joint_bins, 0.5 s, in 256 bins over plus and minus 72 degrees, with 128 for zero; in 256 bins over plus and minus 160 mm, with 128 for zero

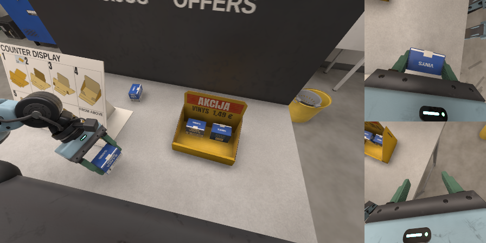R joints 146 107 -105 136 -88 69 0, 384 -396 1001, 51 29 -81, 50 -87 1, 80. L joints 126 83 -116 132 -76 60 -60, 327 274 869, -9 -47 -88, -98 19 0, 70. Torso joints 401. Base. Head 12 52. Camera 189 16 1299, 60 13 -79, 21 -98 0

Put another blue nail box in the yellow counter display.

128 128 128 128 128 128 128 186 134 116 126 138 105 111 194 138 128 128 128 128 128 128
